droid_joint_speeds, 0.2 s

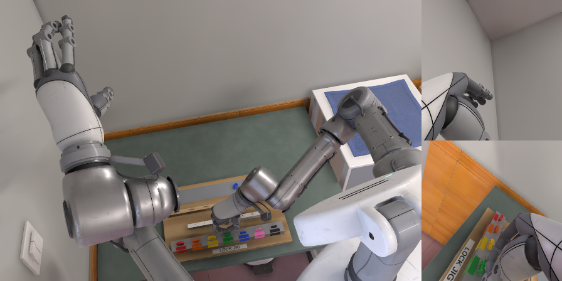R joints 56 53 -97 122 21 -37 52, 490 -75 62, 0 0 -100, 53 85 0, 0, tips 19 44 122, 20 57 124, 7 47 74, -11 44 65. L joints 83 10 15 137 17 -102 37, 504 146 852, 77 -62 -17, -35 -19 -92, 104, tips 9 10 133, 25 -112 135, 6 -113 135, -11 -113 131. Torso joints 810. Base. Camera -7 313 1235, 52 -39 -76, -66 -75 -8

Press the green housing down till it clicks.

[-0.04, -0.03, 0.01, -0.03, -0.04, -0.01, 0.00, 1.00, 0.000, 0.000, 0.000, 0.000, 0.006, 0.002, 0.000, 0.005, -0.003, 0.000, 0.000, 0.000, 0.00, 0.00, 0.00, 0.00, 0.00, 0.00, 0.00, 0.00, 0.000, 0.000, 0.000, 0.000, 0.000, 0.000, 0.000, 0.000, 0.000, 0.000, 0.000, 0.000, 0.000, 0.000, 0.000, 0.00]
